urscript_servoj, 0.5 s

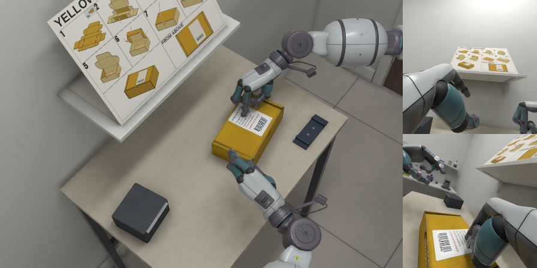R joints 111 43 -76 87 124 -43 -39, 835 -29 83, -1 48 -88, 40 80 44, 0, tips 29 54 100, 26 61 154, 8 54 93. L joints 90 65 -70 140 -28 -65 126, 702 155 184, 82 -44 -37, -55 -39 -74, 30, tips 21 -23 153, 21 -93 155, 9 -55 93. Torso joints 282. Base. Camera 323 661 1338, 38 -37 -85, -75 -66 -5
servoj([1.9424, 0.7450, -1.3256, 1.5223, 2.1620, -0.7420, -0.6751]) # right
rq_move(255) # right
set_thumb([0.029, 0.054, 0.100]) # right
set_index([0.026, 0.061, 0.154]) # right
set_middle([0.008, 0.054, 0.093]) # right
servoj([1.5669, 1.1405, -1.2248, 2.4425, -0.4890, -1.1323, 2.2044]) # left
rq_move(190) # left
set_thumb([0.021, -0.023, 0.153]) # left
set_index([0.021, -0.093, 0.155]) # left
set_middle([0.009, -0.055, 0.093]) # left
set_torso([0.282])
set_base([0.000, 0.000, 0.0000])

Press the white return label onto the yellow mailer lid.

servoj([1.9398, 0.7062, -1.3158, 1.4573, 2.1592, -0.7642, -0.6940]) # right
set_thumb([0.030, 0.055, 0.100]) # right
set_index([0.024, 0.068, 0.155]) # right
servoj([1.5668, 1.1403, -1.2249, 2.4401, -0.4891, -1.1294, 2.2060]) # left
set_thumb([0.021, -0.023, 0.154]) # left
set_base([0.000, 0.000, -0.0002])
